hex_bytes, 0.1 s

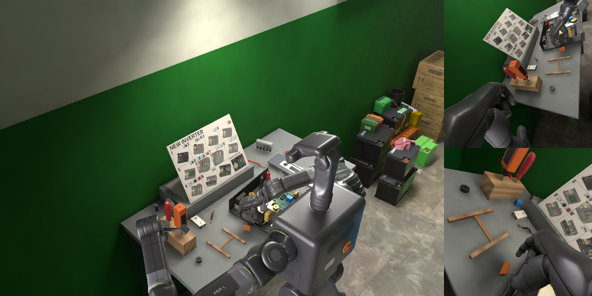R 105 1305 1310, 0 100 0, -95 0 32, 22, tips 15 21 125, 15 72 125, 6 44 74, -10 40 66, -22 39 59. L -205 1102 980, 1 100 0, -1 0 -100, 27, tips 16 -18 107, 16 -76 107, 6 -43 74, -10 -40 66, -21 -39 60. Base. Camera 1375, 0 57 82, 100 1 0

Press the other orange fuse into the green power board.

7F9800805800800800C5D800800800800800800800800800800800800800800800800800800800800800B85800800800800800800800800800800800800800800800800800800
